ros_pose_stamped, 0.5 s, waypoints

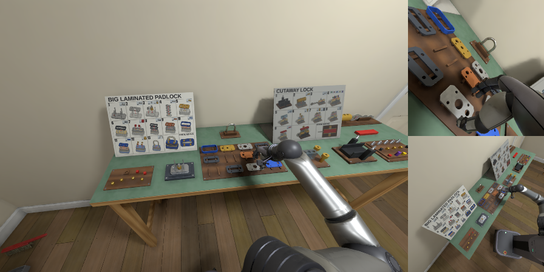R 335 -473 47, 0 0 -100, 90 -43 0, 49, tips 12 9 104, 20 70 105, 5 70 105, -8 34 55. Base. Head -32 40. Camera 122 -48 544, 65 -41 -64, -53 -85 0
pose: {position: {x: 0.3354, y: -0.4726, z: 0.0467}, orientation: {x: -0.846, y: -0.534, z: -0.003, w: 0.001}}
gripper: {position: 0.0491}
thumb: {thumb_x: 0.0122, thumb_y: 0.0086, thumb_z: 0.1044}
index: {index_x: 0.0199, index_y: 0.0705, index_z: 0.1052}
middle: {middle_x: 0.0054, middle_y: 0.0703, middle_z: 0.1052}
ring: {ring_x: -0.0082, ring_y: 0.0337, ring_z: 0.0551}
base: {forward: 0.0000, left: 0.0000, turn_left: 0.000}
head: {pan: -0.559, tilt: 0.697}

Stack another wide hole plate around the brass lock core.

pose: {position: {x: 0.3365, y: -0.4719, z: 0.0217}, orientation: {x: -0.847, y: -0.532, z: 0.000, w: 0.000}}
gripper: {position: 0.0493}
thumb: {thumb_x: 0.0123, thumb_y: 0.0093, thumb_z: 0.1044}
index: {index_x: 0.0199, index_y: 0.0706, index_z: 0.1052}
middle: {middle_x: 0.0053, middle_y: 0.0696, middle_z: 0.1053}
ring: {ring_x: -0.0082, ring_y: 0.0338, ring_z: 0.0548}
base: {forward: -0.0001, left: -0.0001, turn_left: 0.000}
head: {pan: -0.556, tilt: 0.697}
